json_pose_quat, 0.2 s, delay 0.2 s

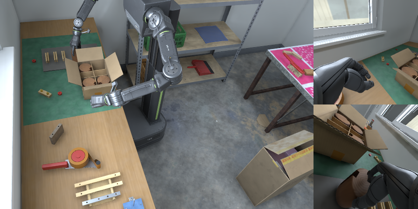R 396 -340 121, 0 0 -100, 64 77 0, 52, tips 14 -1 104, 17 35 53, 1 93 106, -9 32 50, -18 32 45. L 474 321 302, -19 -54 -82, -94 34 0, 7, tips 17 -29 105, 18 -49 105, 3 -49 105, -11 -50 102, -23 -57 92. Base. Camera 730 1180 1336, -39 -52 -76, -87 48 12
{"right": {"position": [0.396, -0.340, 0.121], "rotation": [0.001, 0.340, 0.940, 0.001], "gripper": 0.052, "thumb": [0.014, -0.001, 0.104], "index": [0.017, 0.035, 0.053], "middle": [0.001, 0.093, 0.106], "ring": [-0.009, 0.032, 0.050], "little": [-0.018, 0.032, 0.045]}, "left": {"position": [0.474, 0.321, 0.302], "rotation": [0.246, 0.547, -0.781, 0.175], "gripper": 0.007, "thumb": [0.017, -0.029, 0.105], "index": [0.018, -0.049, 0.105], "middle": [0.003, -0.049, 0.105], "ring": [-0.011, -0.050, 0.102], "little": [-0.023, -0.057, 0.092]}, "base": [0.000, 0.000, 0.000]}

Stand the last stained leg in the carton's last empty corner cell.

{"right": {"position": [0.398, -0.340, 0.197], "gripper": 0.038, "thumb": [0.013, 0.018, 0.104], "index": [0.017, 0.035, 0.054], "middle": [0.003, 0.075, 0.108], "ring": [-0.008, 0.031, 0.050], "little": [-0.017, 0.031, 0.046]}, "left": {"gripper": 0.008}}
